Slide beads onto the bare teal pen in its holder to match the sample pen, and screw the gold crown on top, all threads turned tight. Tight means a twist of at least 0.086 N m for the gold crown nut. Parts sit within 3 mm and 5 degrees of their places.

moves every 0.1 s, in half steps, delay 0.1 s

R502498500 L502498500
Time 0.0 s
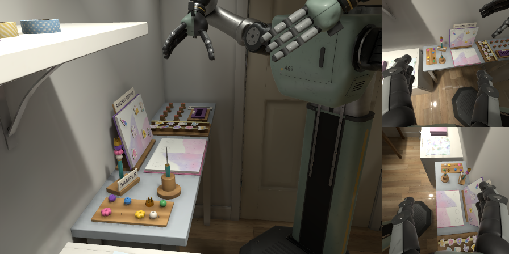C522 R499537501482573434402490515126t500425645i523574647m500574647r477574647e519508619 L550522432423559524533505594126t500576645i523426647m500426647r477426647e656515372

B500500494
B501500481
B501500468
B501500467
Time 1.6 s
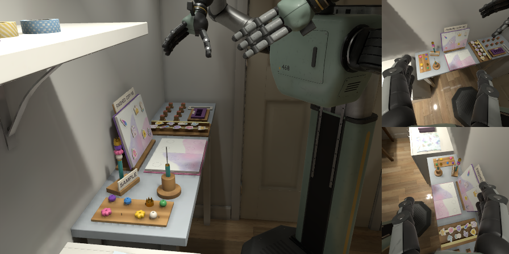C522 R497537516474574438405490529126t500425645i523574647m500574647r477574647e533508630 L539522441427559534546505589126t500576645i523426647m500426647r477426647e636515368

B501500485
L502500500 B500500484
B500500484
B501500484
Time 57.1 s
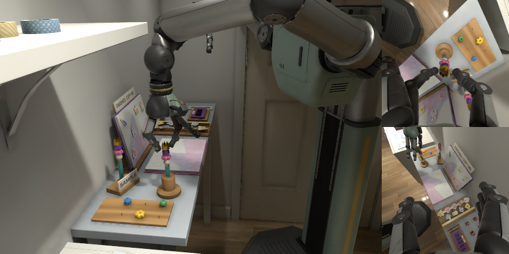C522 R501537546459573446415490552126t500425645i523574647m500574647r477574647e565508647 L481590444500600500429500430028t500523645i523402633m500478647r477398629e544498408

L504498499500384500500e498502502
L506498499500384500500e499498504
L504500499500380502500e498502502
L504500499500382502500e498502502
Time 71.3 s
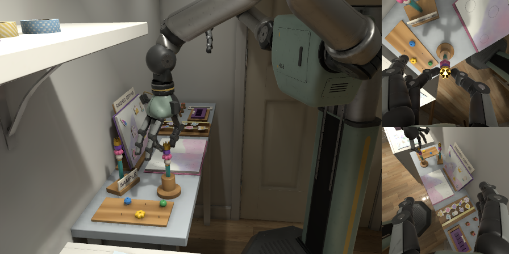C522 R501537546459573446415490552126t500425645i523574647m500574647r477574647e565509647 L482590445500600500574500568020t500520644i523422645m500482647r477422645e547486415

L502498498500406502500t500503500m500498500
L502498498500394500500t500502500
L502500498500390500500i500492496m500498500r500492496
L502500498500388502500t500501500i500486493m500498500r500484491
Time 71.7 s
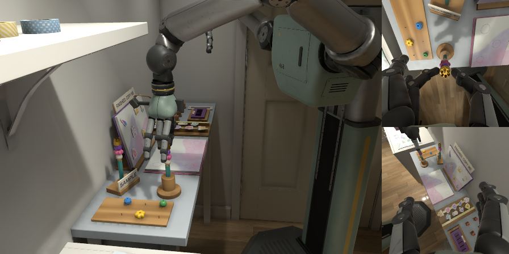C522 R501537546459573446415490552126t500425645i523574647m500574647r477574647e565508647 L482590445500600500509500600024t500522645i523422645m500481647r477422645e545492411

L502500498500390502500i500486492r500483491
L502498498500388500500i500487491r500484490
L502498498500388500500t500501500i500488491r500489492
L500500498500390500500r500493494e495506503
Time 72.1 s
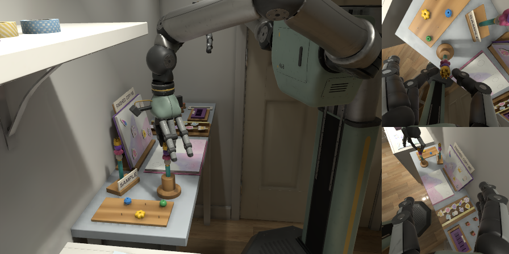C522 R501537546459573446415490552126t500425645i523574647m500574647r477574647e565509647 L482590445500600500440500580026t500522645i523408637m500479647r477405635e545497408

L502500498500388500500i500494495
L502498498500388502500i500497498e497496506
L504498499500388502500r500497497
L504498499500388502500e499496504
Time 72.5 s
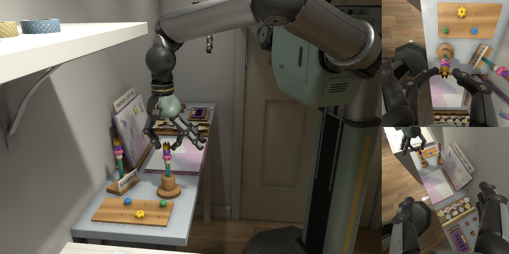C522 R501537546459573446415490552126t500425645i523574647m500574647r477574647e565509647 L482590445500600500400500510027t500523645i523399630m500479647r477400631e544498408

L502500498500388500500
L502498498500390500500e497498508
L502500498500388500500
L504498499500388502500e498500502
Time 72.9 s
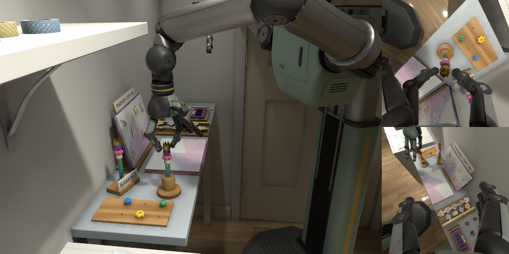C522 R501538546459573446415490552126t500425645i523574647m500574647r477574647e565509647 L482590445500600500426500433027t500523645i523397629m500479647r477400631e544498408

L505498497500388502500e500500500
L505496497500390502500e499498504
L502500498500386500500e497502504
L502498500500388500500e497500504
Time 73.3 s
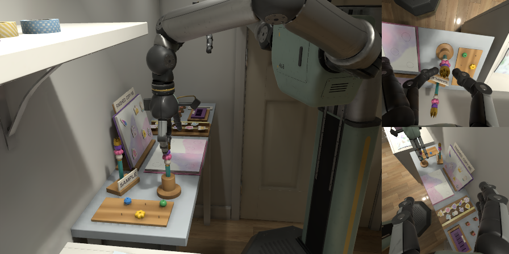C522 R501538546459573446415490552126t500425645i523574647m500574647r477574647e565509647 L482590445500600500501500400027t500523645i523397629m500479647r477400631e544498408

L504498501500388502500e498502502
L504500499500390502500e500500502
L504500499500388502500e498502502
L502498500500388502500e498500502
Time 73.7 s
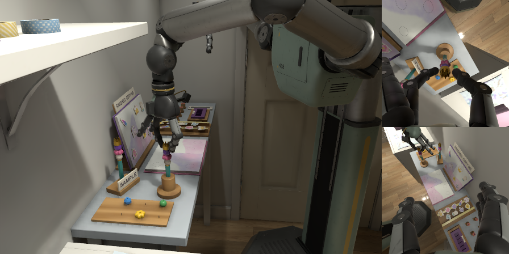C522 R501538546459573446415490552126t500425645i523574647m500574647r477574647e565509647 L482590445500600500574499433027t500523645i523397629m500479647r477400631e544497408

L502498500502388502500e498502500
L502498498502392502500
L502498498500400500500
L502500498500416500500e494516499
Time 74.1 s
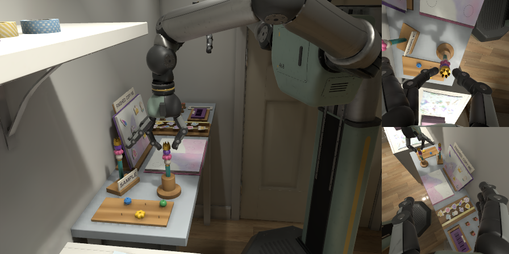C522 R501538546459573446415490552126t500425645i523574647m500574647r477574647e565509647 L482590445500600500600500510027t500523645i523397629m500479647r477400631e544498407

L504500499500450500500
hold
hold
hold
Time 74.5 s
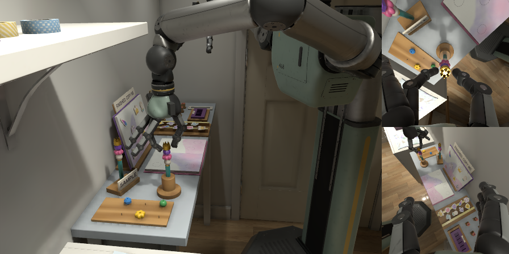C522 R501537546459573446415490552126t500425645i523574647m500574647r477574647e565509647 L482590445501600500588499548027t500523645i523397629m500479647r477400631e544500406

L500498500500500500500t500499500m500502500r500498498
L500496500t500496500m500505500
hold
Lt500496500m500505500
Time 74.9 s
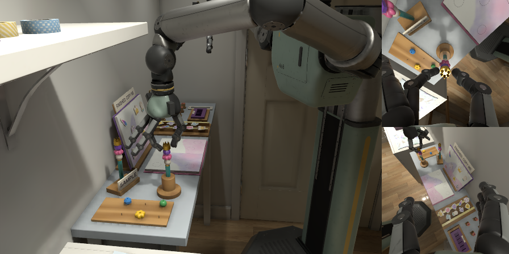C522 R501537546459573446415490552126t500425645i523574647m500574647r477574647e565509647 L482590445501600500588499548023t500522645i523397629m500481647r477400632e543500407

Lt500496500m500505500
L502498498500506502500t500499500m500502499
L502498498500534500500t500497499i500502502m500507497r500498498
L502500498500568500500t500493497i500505505m500512495r500501501
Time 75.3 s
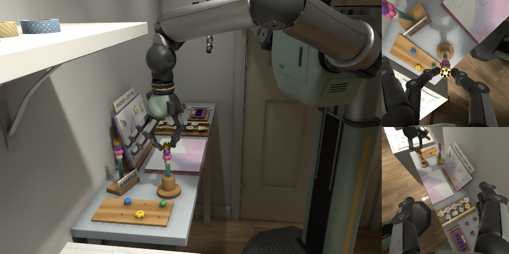C522 R501537546459573446415490552126t500425645i523574647m500574647r477574647e565509647 L482590445500600500590500544019t500520645i523398629m500483647r477401632e544500407

L502500498500592500500t500492497i500506505m500513495r500505504e502482511
L502498498500604500500t500492497i500507505m500513495r500507505
L502496498502610498500i500506505r500507505
L502498498500612498500i500507505r500506504e503476517
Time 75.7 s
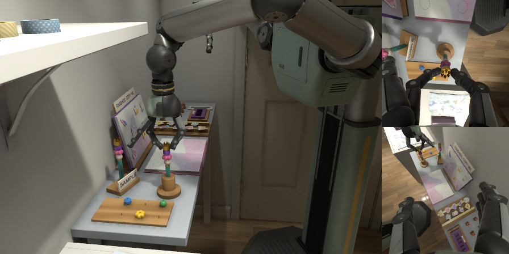C522 R501537546459573446415490552126t500425645i523574647m500574647r477574647e565509647 L482590445500600500597500475017t500519644i523405635m500485646r477407637e544497408

L502498498500610500500i500507504r500507504
L502498498500612500500i500506504r500507504
L502498498500612498500i500507504r500506504e499494506
L501498496500612498500i500507504r500506503e498502502
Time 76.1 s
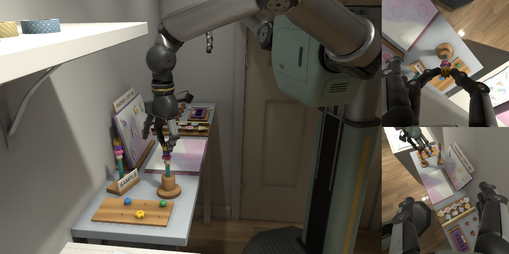C522 R501537546459573446415490552126t500425645i523574647m500574647r477574647e565509647 L482590445500600500547499412016t500519644i523412640m500485646r477414641e545492411

L500498498502610500500
L500498498500610500500e500502500
L502498498500610500500i500504502r500503501
L500498498500612498500e498504502
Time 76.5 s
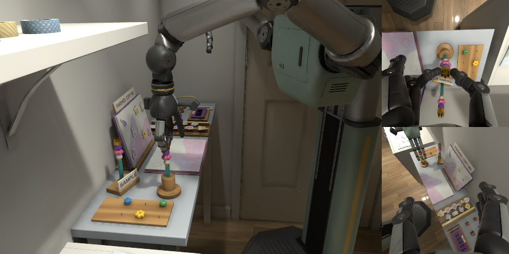C522 R501537546459573446415490552126t500425645i523574647m500574647r477574647e565508647 L482590445500600500467500406016t500519644i523418643m500485646r477419644e545492411

L500498500500612500500
L502498500500610500500e496504501
L502498500500612500500e496506499
L502498498500614498500e498504502
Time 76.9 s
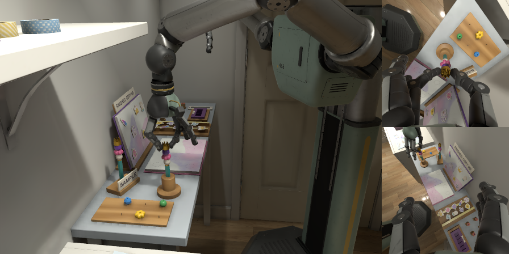C522 R501537546459573446415490552126t500425645i523574647m500574647r477574647e565508647 L482590445500600500408500462016t500519644i523421645m500485646r477421644e545492411

L502498498500612498500e497500504
L502498500500610500500e497498504
L502498500500610500500e498504500
L504498501500612500500
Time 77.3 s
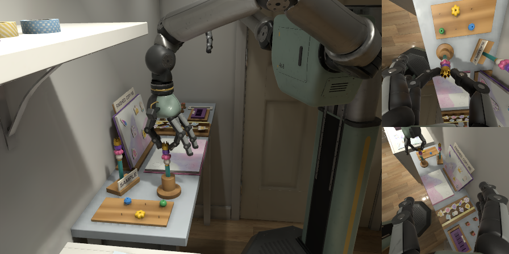C522 R501537546459573446415490552126t500425645i523574647m500574647r477574647e565508647 L482590445500600500410500543016t500519644i523421645m500485646r477421644e545492411

L504498501502610498500e498502502
L504498501500612498500e498502502
L502500498500612500500e498504500
L504498499500612500500e498504500
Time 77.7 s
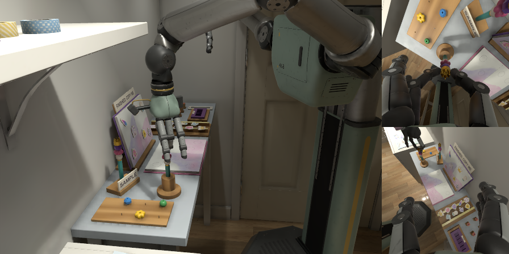C522 R501537546459573446415490552126t500425645i523574647m500574647r477574647e565508647 L482590445500600500472500596016t500519644i523421645m500485646r477421644e545492411

L504498499500610498500e498502502
L504498499500610498500
L502498498500600500500
L502498498500582500500
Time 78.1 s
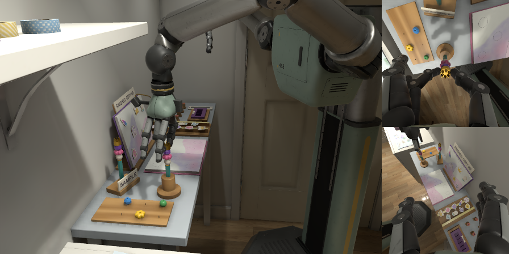C522 R501537546459573446415490552126t500425645i523574647m500574647r477574647e565508647 L482590445500600500551500586016t500519644i523421645m500485646r477421644e545491412

L504498499502548500500
L502498498502518500500
L503498496500502500500
hold
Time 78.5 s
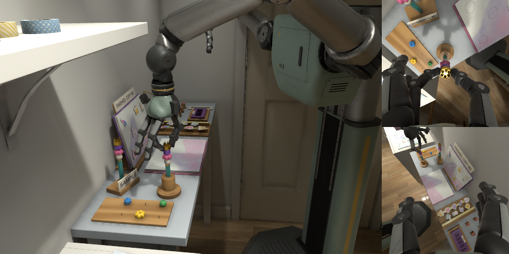C522 R501537546459573446415490552126t500425645i523574647m500574647r477574647e565508647 L482590445500600500574500567016t500519644i523421645m500485646r477421644e546489413

Lt500494498i500501500m500509497r500501500
L502498498500500500500t500498499m500503499
Lt500501500i500499500m500499500r500499500
L502500498i500499500r500499500
L502500498500494500500t500501500
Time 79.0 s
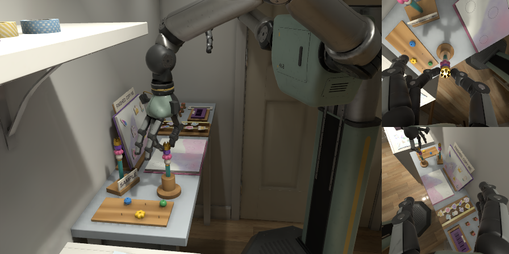C522 R501537546459573446415490552126t500425645i523574647m500574647r477574647e565508647 L482590445500600500574500567018t500519644i523421645m500483647r477422645e546489413

L502498498500464500500t500501500m500499500
L502498498500432502500t500503500m500498500
L502500498500406502500t500503500m500497500
L502500498500394500500t500502500m500498500
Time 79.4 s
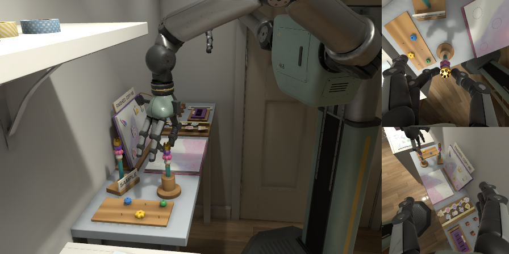C522 R501537546459573446415490552126t500425645i523574647m500574647r477574647e565508647 L482590445500600500554500584021t500521644i523420645m500482647r477421645e546491412

L502498498500388500500i500489494m500498500r500489494
L502498498500388502500i500483490r500486492
L502498498500388502500i500483489r500486492
L502500498500388502500i500487490m500499500r500487491e495516495
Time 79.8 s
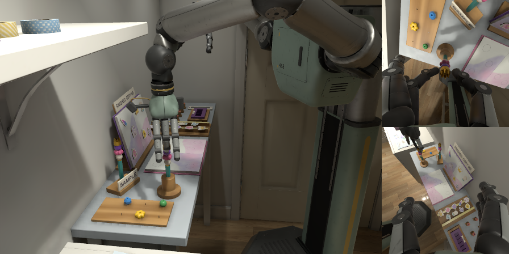C522 R501538546459573446415490552126t500425645i523574647m500574647r477574647e565508647 L482590445500600500476500597025t500523644i523412641m500480647r477413641e544496409

L502500498500390502500i500493494r500489492e497500504
L505498497500390500500i500494495e497500504
L504498499500386500500e497500504
L502500498500388502500r500498498e497502504
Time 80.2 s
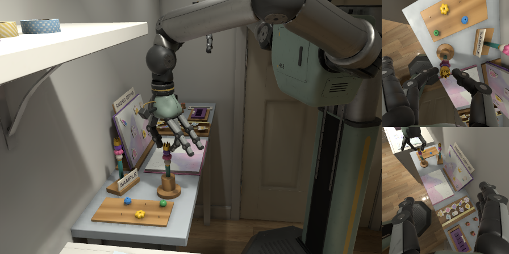C522 R501537546459573446415490552126t500425645i523574647m500574647r477574647e565508647 L482590445500600500412500548026t500523644i523400631m500479647r477400631e544498408

L502500498500386502500e500500502
L502498498500388500500e497502504
L502498498500388500500e497500504
L504498499500386502500e498502502
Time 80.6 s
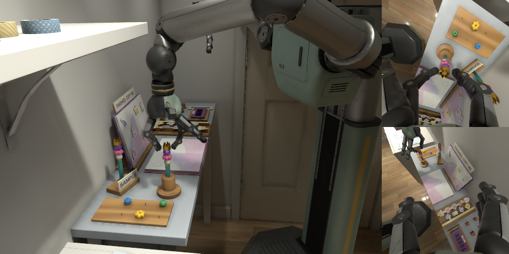C522 R501537546459573446415490552126t500425645i523574647m500574647r477574647e565508647 L482590445500600500406500467026t500523644i523397629m500479647r477398630e544498408

L504498499500388502500e500500502
L504498499500388502500e498502502
L502498498500390500500e497500504
L502500498500390500500e498502502
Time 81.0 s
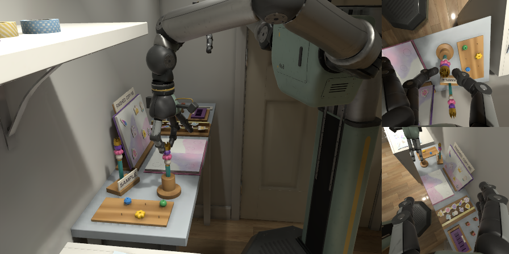C522 R501537546459573446415490552126t500425645i523574647m500574647r477574647e565508647 L482590445500600499463499407026t500523644i523397629m500479647r477398629e544498408

L502500498500390502500e500500502
L504498499500386502500e500502500
L504498499500386502500e500500502
L502498498500388502500e498502502
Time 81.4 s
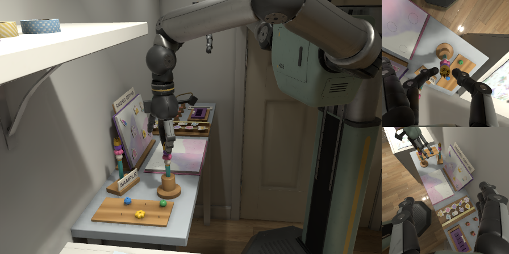C522 R501538546459573446415490552126t500425645i523574647m500574647r477574647e565509647 L482590445500600500544499410026t500523644i523397629m500479647r477398629e544497408

L502498500500388502500e498500502
L502500500502386502500e498502502
L504500499502386500500e500500502
L504498499500390500500
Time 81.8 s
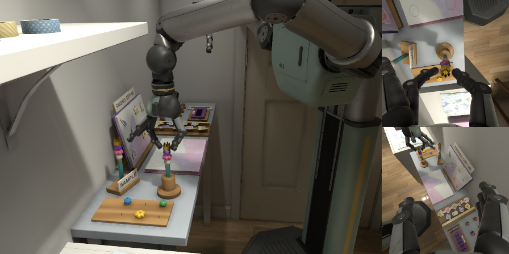C522 R501538546459573446415490552126t500425645i523574647m500574647r477574647e565508647 L482590445500600500596500473026t500523644i523397629m500479647r477398629e544497408

L502496498500398502500
L502500498500418502500e495516495
L502500498500452500500
L502500500500482500500
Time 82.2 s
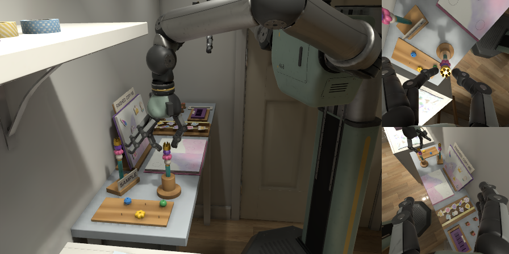C522 R501537546459573446415490552126t500425645i523574647m500574647r477574647e565508647 L482590445500600500590500545026t500523644i523397629m500479647r477398629e544500407

L502498500
hold
Lt500499501m500502500
Lt500496501m500505500
L502498500t500496500
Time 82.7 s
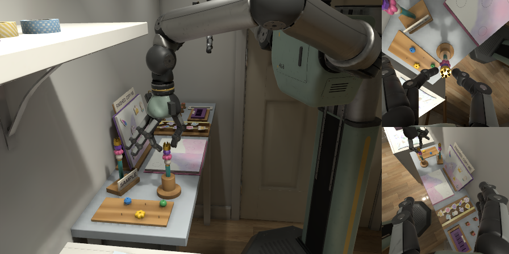C522 R501537546459573446415490552126t500425645i523574647m500574647r477574647e565509647 L482590445500600500586500552026t500523645i523397629m500479647r477398629e544500407

Lt500495500m500505500
Lt500494500m500505500
Lt500499500m500502500
L504500499500506500500t500490496i500502501m500516493r500502502
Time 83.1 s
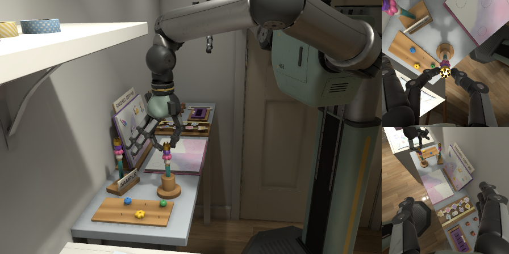C522 R501537546459573446415490552126t500425645i523574647m500574647r477574647e565509647 L482590445500600500586500552018t500518645i523397629m500483647r477398629e544500407

L504500499500534500500t500481491i500504504m500531484r500506505
L502500498500568500500t500474486i500506505m500539476
L502498498500592500500i500506505r500506505e502480513
L502498498500606498500t500474487i500506505m500538477r500506505
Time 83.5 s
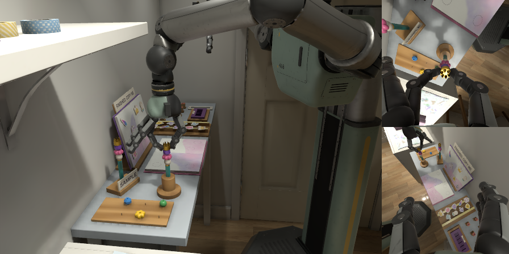C522 R501538546459573446415490552126t500425645i523574647m500574647r477574647e565509647 L482590445500600500598500519014t500517644i523402633m500485646r477403633e544499407

L504496499500612498500t500475487i500506505r500507505
L503498496500612498500i500507505r500507505e503476515
L503498496502610498500
L502498498500612498500r500506504e500490510
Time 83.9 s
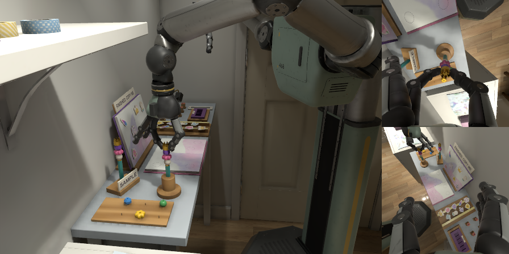C522 R501537546459573446415490552126t500425645i523574647m500574647r477574647e565508647 L482590445500600500580500440014t500516644i523409639m500485646r477410639e545494410

L502498498500612500500i500503502
L502498498500612500500e497500504
L502498498500614500500e495504503
L500498498500612498500e495504505
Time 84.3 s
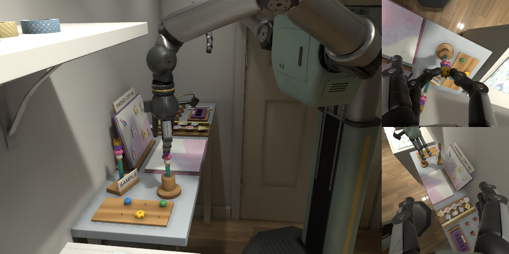C522 R501537546459573446415490552126t500425645i523574647m500574647r477574647e565508647 L482590445500600500509500400014t500516644i523412641m500485646r477415642e545492411

L500498500500612498500e495506503
L502498500500612500500
L502498500500612500500e497500504
L502498500500612500500
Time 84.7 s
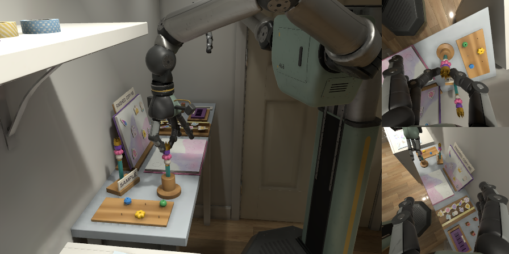C522 R501537546459573446415490552126t500425645i523574647m500574647r477574647e565509647 L482590445500600500432500426014t500516644i523413641m500485646r477415642e545492411

L500500500500612500500e498504502
L502500500500614502500e496504501
L502500500500614500500e498504502
L502500500500612500500e497500506
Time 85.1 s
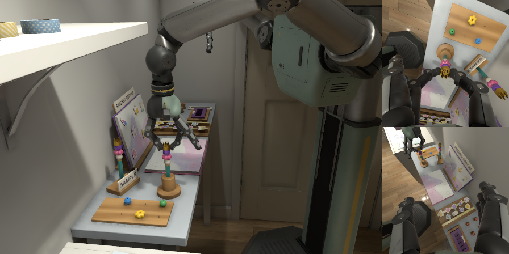C522 R501537546459573446415490552126t500425645i523574647m500574647r477574647e565508647 L482590445500600500400500502014t500516644i523413641m500485646r477415642e545492411

L502500502500612500500e498502502
L502500502500612500500e498504500
L502500500500612500500
L504500501502612500500e498504498
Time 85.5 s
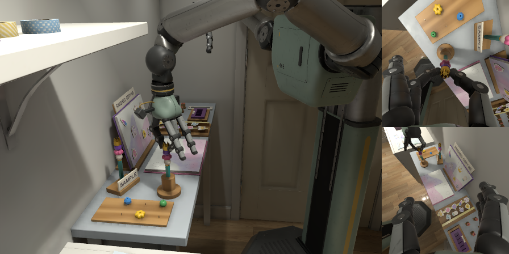C522 R501538546459573446415490552126t500425645i523574647m500574647r477574647e565508647 L482591445500600500434500575014t500516644i523413641m500485646r477415642e545492411

L504500501502614500500e499506496
L502500500502612500500e496508497
L504500503500614500500
L504500501500610498500
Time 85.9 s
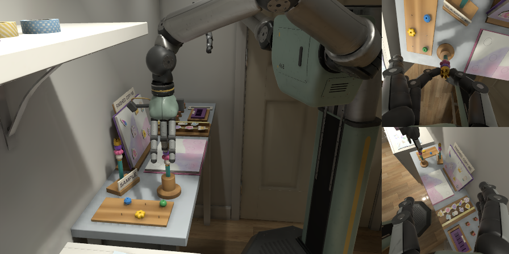C522 R501537546459573446415490552126t500425645i523574647m500574647r477574647e565509647 L482591445500600500512500599014t500516644i523413641m500485646r477415642e545492411

L504500501500600498500
L504500501502584500500
L504500501502550500500
hold
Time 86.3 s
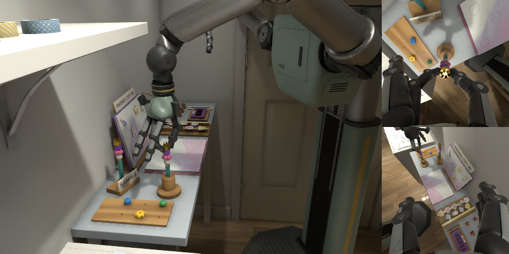C522 R501538546459573446415490552126t500425645i523574647m500574647r477574647e565508647 L482591445500600500572500570014t500516644i523413641m500485646r477415642e546488414

L502500500500504498500
hold
hold
L504500501502500500500t500481491m500530484
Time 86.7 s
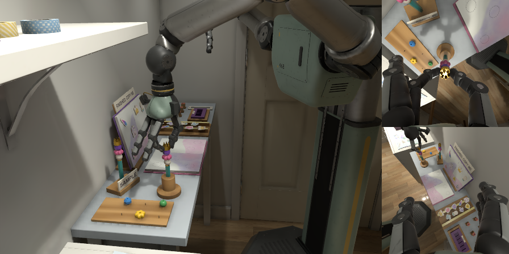C522 R501537546459573446415490552126t500425645i523574647m500574647r477574647e565508647 L482591445500600499574500567014t500516644i523413641m500485646r477415642e546488414

Lt500493498m500511496
Lt500501500m500500501
L504496501m500501500
L506480499t500501500m500501500
